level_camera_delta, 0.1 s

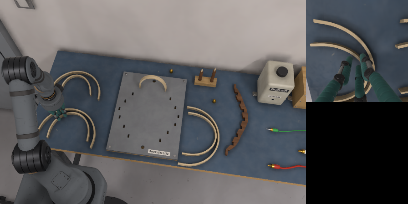R -448 1376 658, 0 100 -1, -57 0 82, 23. Base. Camera 1400, 0 88 47, 100 0 0

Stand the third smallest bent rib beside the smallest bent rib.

R500515501500500500500
